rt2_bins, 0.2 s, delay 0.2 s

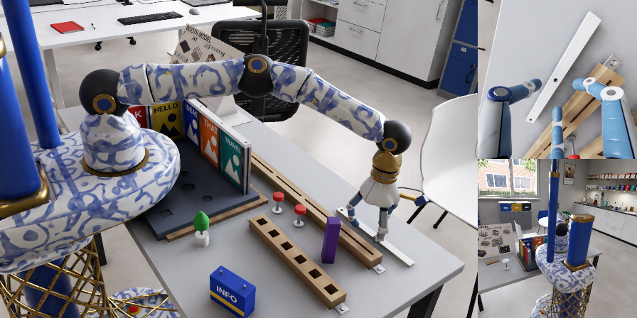R 541 -409 37, 1 0 -100, -100 0 -1, 57, tips 0 -37 146, 32 18 146, -32 19 147. Base. Camera -171 -903 735, 46 71 -54, 84 -53 2

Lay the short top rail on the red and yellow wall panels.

0 130 127 115 126 130 128 182 128 137 128 121 124 128 136 123 128 128 128 128
